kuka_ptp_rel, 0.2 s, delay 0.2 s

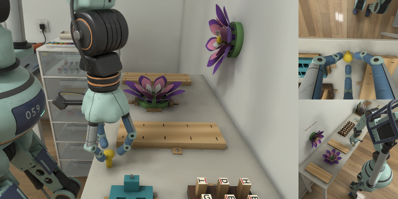R joints 23 30 125 8 18 -99, 349 -154 48, 1 0 -100, 36 93 0, 33, tips 0 -24 147, 22 12 147, -22 12 147. Torso joints 290. Base. Camera 481 -534 365, -10 89 -44, 99 13 3

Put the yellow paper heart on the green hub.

PTP_REL {A1 0.00, A2 0.19, A3 -0.07, A4 0.06, A5 -0.12, A6 -0.06}
GRIP(23.0)
SET_index({index_x -1.0, index_y -0.7, index_z 0.0})
SET_middle({middle_x 1.0, middle_y -0.7, middle_z 0.0})
